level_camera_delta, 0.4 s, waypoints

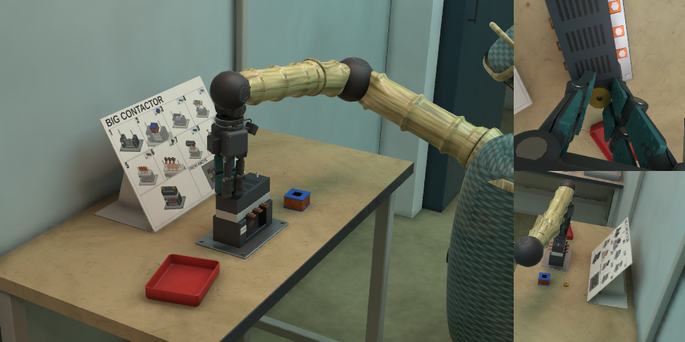R -52 785 1700, -1 100 0, 50 0 -87, 22. Camera 937, 1 40 92, 100 -1 0

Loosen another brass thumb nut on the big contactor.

R501500501500481500490
